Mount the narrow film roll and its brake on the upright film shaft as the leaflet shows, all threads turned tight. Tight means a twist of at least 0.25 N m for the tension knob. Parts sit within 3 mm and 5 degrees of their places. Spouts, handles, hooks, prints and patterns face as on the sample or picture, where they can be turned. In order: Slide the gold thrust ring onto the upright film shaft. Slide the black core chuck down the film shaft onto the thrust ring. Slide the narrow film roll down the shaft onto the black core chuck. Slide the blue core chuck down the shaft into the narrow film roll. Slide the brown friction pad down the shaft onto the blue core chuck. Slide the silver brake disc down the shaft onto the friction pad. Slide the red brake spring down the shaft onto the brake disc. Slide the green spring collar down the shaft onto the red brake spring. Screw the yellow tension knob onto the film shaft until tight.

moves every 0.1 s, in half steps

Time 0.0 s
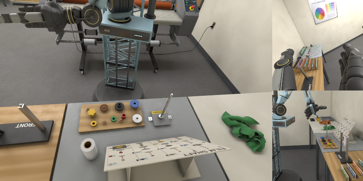C549 R399566386403507478482535592153t500408676i530590678m500590678r470590678e507460440

hold
B495500500
B482500500
B468500500
B462500499
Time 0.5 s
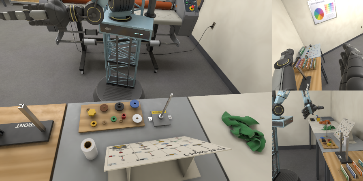C549 R400566395403507478482535592153t500408676i530590678m500590678r470590678e508460446

B469500499
B485500499
hold
hold
hold
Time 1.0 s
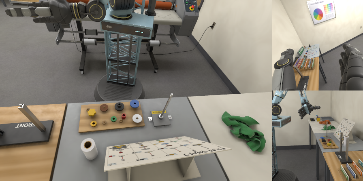C549 R400566400403507478482535592153t500408676i530590678m500590678r470590678e509460454

hold
hold
hold
hold
hold
Ri500506497r500506497
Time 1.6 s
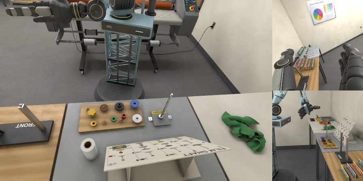C549 R400566400403507478482535592153t500408676i530590678m500590678r470590678e509460454

Ri500517492r500517492
Ri500522488r500522488
Ri500522487r500522487
Ri500518488r500518488
Ri500514489r500514489
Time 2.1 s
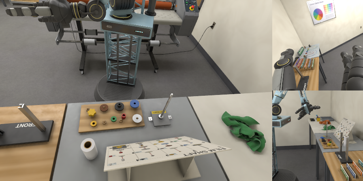C549 R400566400403507478482535592153t500407676i530617663m500590678r470617663e509460454

hold
hold
R502506496500502498500t500502500m500499500
R504516490500504494500t500505500m500495500
R507532480500508488500t500508500m500492500
R509546472499512482500t500510500m500490500
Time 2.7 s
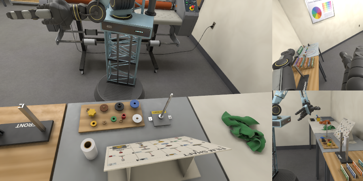C549 R401569398402511481486536592150t500412676i530622660m500585679r470622660e510461452

R513564462499516474500t500511500m500490500
R516578451497520468500t500509499m500489499
R518588445493524464500t500507499m500489499
R520592443491524462500t500506499m500490499
R520590443489526464500t500506500m500490500
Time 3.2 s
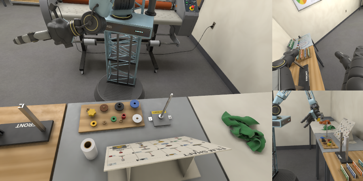C549 R405590387407536498514541590120t500425676i530622660m500568678r470622660e512470439

R520586445487528466500t500507500m500490500
R522582447487528466500t500508500m500489500
R522578451485530469500t500509500m500488500
R522572455483532473500t500509500m500488500
R522568455483534475500t500509500m500488496
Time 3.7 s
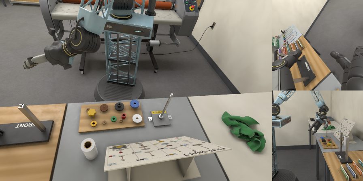C549 R412612374422560515548544576093t500435676i530622660m500552678r470622660e503479424

R524562457483536477500t500509500m500488491
R523556461483538479500t500509500m500489486
R523552463483540481500t500509500m500490486
R525548465483540483500t500509499m500491491
R525544467483542485500t500510495m500496496
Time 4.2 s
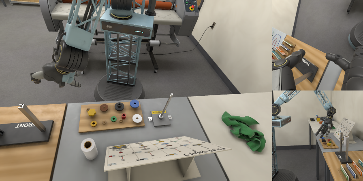C549 R419627363441576529578542547063t500447676i530622660m500534661r470622660e493489414

R525538469484544487500t500511489m500497499
R525534471484546489500t500511485
R523530473484546491500t500511486
R525526475484548491500t500509494i500503497m500497499r500503497
R525524477484548493500t500504503i500501499m500489496r500501499
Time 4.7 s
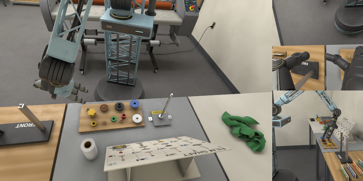C549 R426636356463585537592538506043t500465659i530621660m500531660r470621660e485497407

R525520479486550493500t500496502i500503497m500500499r500503497
R525518483486550492500t500499498m500503501
R525514483486552495500t500501496
R525510483486552494500t500501498m500502501
R525508485486552496500t500504499i500502498m500491497r500502498e490504498
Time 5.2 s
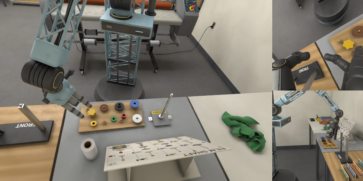C549 R434641351485592537586531459042t500465658i530621661m500530660r470621661e479501405

R526506487486554497500t500498499i500504496m500501500r500504496e494498502
R528502489486554496500t500501500m500502501
R528502489486554499500t500501500i500503497
R526502489486554498500i500503497
R528502489486554500500i500503497
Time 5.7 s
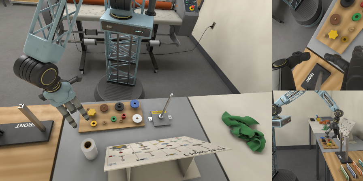C549 R441642347502596528556522420040t500467658i530619662m500530660r470620661e478500406

R528502491486554502500i500503497
R528502491486554504500i500503497
R530504491488554504500i500503497
R530506489488554506500e530486509
R530508489488554508500i500505496e538488507
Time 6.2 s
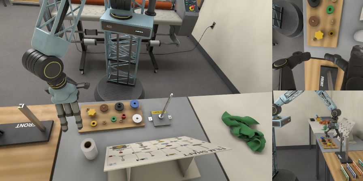C549 R448643344509599514510513401040t500467658i530616665m500530660r470620661e483496408

R532510491488554508500i500506495e544490506
R530514491490556510500
R528518491490554510500i500505496
R528522489492550510500i500505496
R524526491494544510500i500505496
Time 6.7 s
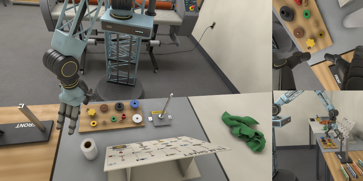C549 R456647341504600502461503408040t500467658i530621660m500530660r470620661e495495409

R518528495498532508500i500503497
R512526496498518504500
R504520498498508502500i500502498
R500514500
R502506500
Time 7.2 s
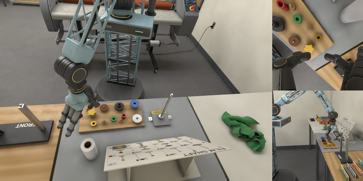C549 R459653340500600500446500416040t500467658i530624657m500530660r470620661e501499406

hold
hold
hold
hold
R504508496
R510518492
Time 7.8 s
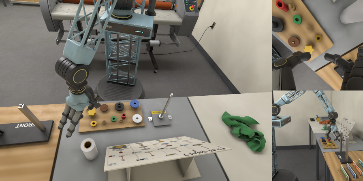C549 R459654340500600500446500416040t500467658i530625657m500530660r470620661e501500406

R521534485
R531546481
R531554483
R523550483
R514540490e511534482
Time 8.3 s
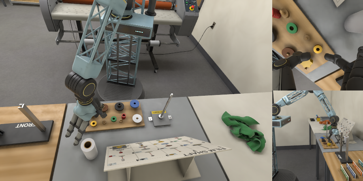C549 R466666335500600500446501416040t500467658i530625657m500530660r470620661e503508401

R510534494e510526486
R506530496
R502526498
R502520500
R502512500
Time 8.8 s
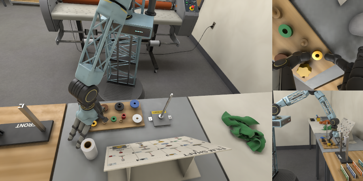C549 R467673334500600500446500416040t500467658i530625657m500530660r470620661e504514397

hold
hold
hold
R502496502t500504500m500497501
R502490500t500505500m500496501
R500490500t500505500m500495500
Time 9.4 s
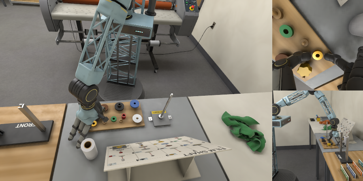C549 R467672334500600500446500416036t500470658i530625657m500529660r470620661e504513398

Rt500504500m500495500
Rm500495500
Rt500503500m500495500
Rt500503500m500495500
Rt500503500m500500499
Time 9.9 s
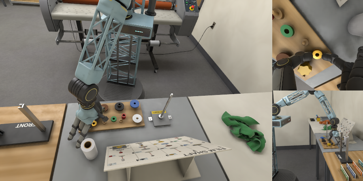C549 R467671334500600500446500416025t500474659i530625657m500522661r470620661e504513398

Rt500500499i500499501m500498499
Rt500501498i500495504m500495497r500502498
Ri500493506r500499500
Rt500502499i500493506m500494498r500498501
Ri500492506m500496499r500499501
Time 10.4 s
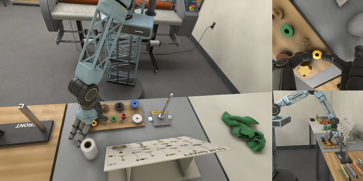C549 R467671334500600500446500416024t500474658i530618663m500521659r470614666e504513398

Rt500504499i500492506m500495499r500501500
R500498500i500493505m500494498r500500499
R500492500t500505498i500492505m500493498r500498502
R500482500t500506497i500492505m500492497r500493505
R500470500i500492505r500492505
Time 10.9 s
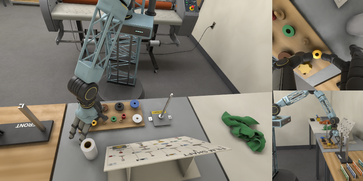C549 R467669334500600500446500416023t500474658i530606671m500520660r470611668e504512399

R500462502i500492504r500492505
R500458508500496500500
R501454518500492500500t500506498i500495502r500494503
R499454536500484500500i500495502
R500456550500476500500r500495503
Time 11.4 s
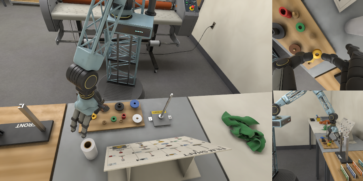C549 R467658340500600499454500411023t500475658i530597675m500521660r470601674e504502405

R504458554502470500500m500491496r500495502
R514460548502468500500
R529458533502466500500
R545456522502464500500r500498501
R558456512502462500500e529466535
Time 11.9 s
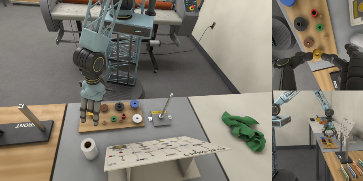C549 R474647349500600500482500402023t500474658i530595676m500521660r470596676e503489415

R564458504500462500500
R570460498500462500500
R572460495502464500500
R574460491502464500500
R576460489500462500500
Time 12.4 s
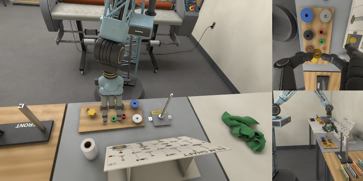C549 R493636348500600500516500401023t500474658i530595676m500521660r470595676e510482423

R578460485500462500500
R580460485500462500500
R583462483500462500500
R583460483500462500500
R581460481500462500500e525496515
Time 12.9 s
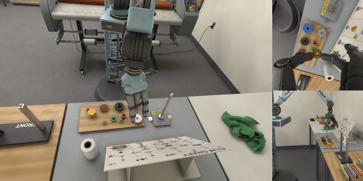C549 R514626344499600500549500413023t500474658i530595676m500521660r470595676e516478429

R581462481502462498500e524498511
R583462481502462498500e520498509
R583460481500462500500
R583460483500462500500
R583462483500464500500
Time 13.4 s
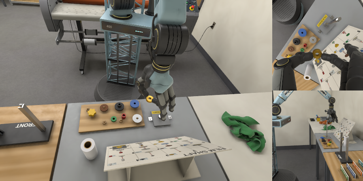C549 R535616339499600500576501435023t500474658i530595676m500521660r470595676e521478431

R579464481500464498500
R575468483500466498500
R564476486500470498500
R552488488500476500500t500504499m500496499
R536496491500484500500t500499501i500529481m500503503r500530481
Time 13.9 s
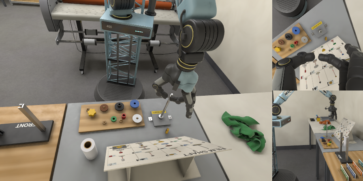C549 R552610335499600500590501457008t500480656i530596675m500511657r470596676e525480430

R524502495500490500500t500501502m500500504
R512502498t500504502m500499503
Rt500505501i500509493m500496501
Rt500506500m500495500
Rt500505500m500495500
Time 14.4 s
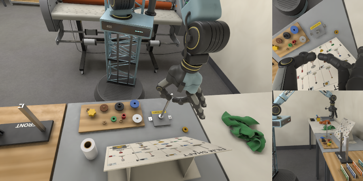C549 R555610335500600500592501460001t500485658i530625657m500509660r470624657e526481429

Rt500505500
R500500500t500499500m500504500
R506506498t500495500m500509500
R514516498500498500500t500491500m500512499
R526534493500494500500t500489500m500512500
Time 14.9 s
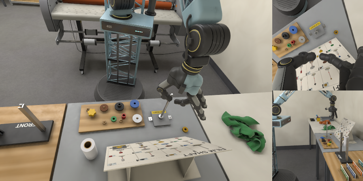C549 R557612334500600501592501461012t500481658i530625657m500517660r470624657e527482429

R538550491500494500500t500488501m500512500
R554568486500492500500t500488500m500512500
R563582484500490500500t500490501
R569588482498488500500
R569590482498490498500t500497500
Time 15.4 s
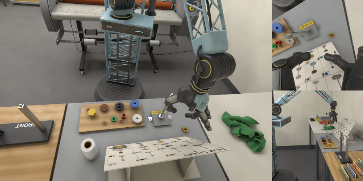C549 R572632330499600501595501469039t500468659i530625657m500530660r470624657e535495420

R569590484498490498500t500499499
R569590484498488498500
R567586484498488498500e545578472
R559580484498490498500
R548568486498492498500
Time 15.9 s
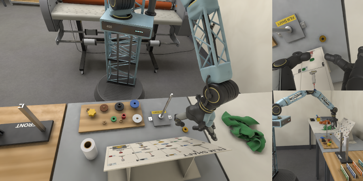C549 R589654326500600501598501478040t500467658i530625657m500531660r470624657e546516411

R536556491
R524540493498496500500
R514530498
R506520500
R502510498
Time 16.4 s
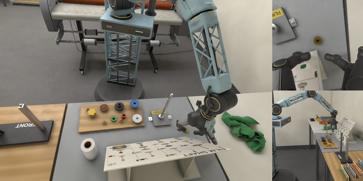C549 R593663325499600500598501480040t500467658i530625657m500531660r470624657e550526408

R500504498500500498500
R500502500
hold
hold
R500504510
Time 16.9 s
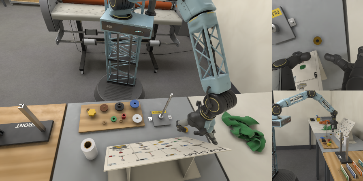C549 R593663325500600500598500480040t500467658i530625657m500531660r470624657e550526408

R501512518
R505524532
R505534538
R505536532
R503532520
